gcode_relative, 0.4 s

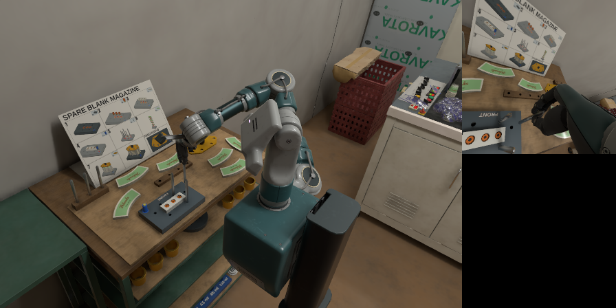R 477 -117 175, 0 0 -100, 85 -52 1, 1, tips 15 37 124, 24 53 125, 6 54 125, -10 42 58, -22 41 53. Base. Camera -206 537 936, 47 -64 -61, -78 -62 5

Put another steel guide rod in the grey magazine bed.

G91 G1 X-5.6 Y9.3 Z-19.8 A0.0 B0.0 C0.0 S0.0
